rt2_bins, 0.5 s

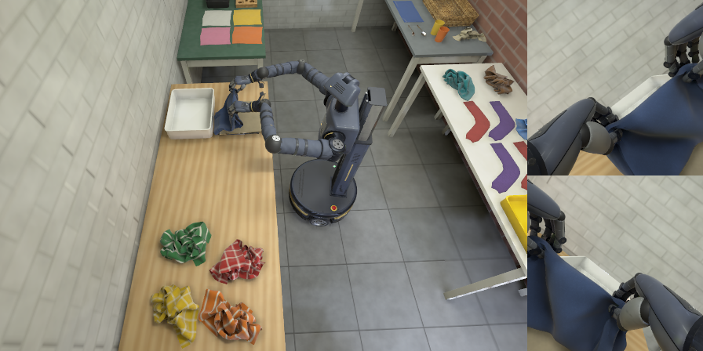R 703 -196 157, 51 21 -83, 79 28 55, 0, tips 17 46 121, 20 61 125, 4 60 125, -12 56 122, -28 56 109. L 670 -22 156, 56 -2 -83, -83 -2 -56, 0, tips 17 -45 121, 22 -62 126, 3 -60 126, -12 -58 120, -28 -56 110. Base. Camera 304 1188 1423, 8 -52 -85, -99 -14 -1

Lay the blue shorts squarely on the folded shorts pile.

0 91 121 97 130 118 128 255 128 128 128 128 128 128 128 128 128 128 128 128 128 128 128 92 121 98 131 118 129 255 128 128 128 128 128 128 128 128 128 128 128 128 128 128 128 128 128 128
